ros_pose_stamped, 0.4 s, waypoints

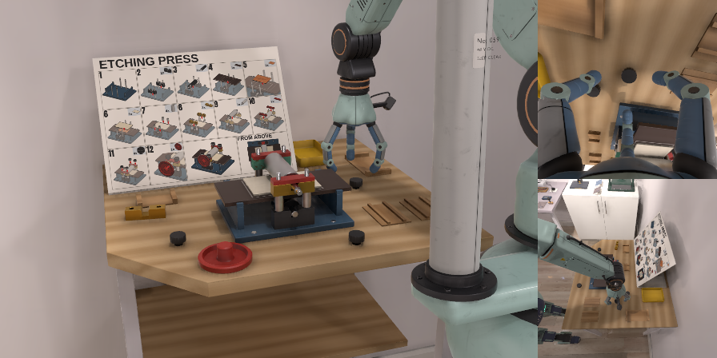R 510 56 59, 0 0 -100, -94 35 0, 80, tips 0 -49 147, 41 24 147, -41 24 147. Base. Camera -558 561 482, 89 -27 -36, -30 -95 -2
pose: {position: {x: 0.5099, y: 0.0557, z: 0.0591}, orientation: {x: 0.571, y: -0.821, z: 0.001, w: 0.001}}
gripper: {position: 0.0800}
thumb: {thumb_x: 0.0000, thumb_y: -0.0493, thumb_z: 0.1471}
index: {index_x: 0.0410, index_y: 0.0239, index_z: 0.1470}
middle: {middle_x: -0.0410, middle_y: 0.0237, middle_z: 0.1469}
base: {forward: 0.0000, left: 0.0000, turn_left: 0.000}

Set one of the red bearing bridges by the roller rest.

pose: {position: {x: 0.5173, y: 0.1330, z: 0.1191}, orientation: {x: 0.246, y: -0.969, z: -0.001, w: 0.001}}
gripper: {position: 0.1013}
thumb: {thumb_x: 0.0000, thumb_y: -0.0580, thumb_z: 0.1467}
index: {index_x: 0.0501, index_y: 0.0293, index_z: 0.1464}
middle: {middle_x: -0.0514, middle_y: 0.0295, middle_z: 0.1464}
base: {forward: -0.0001, left: -0.0001, turn_left: 0.000}
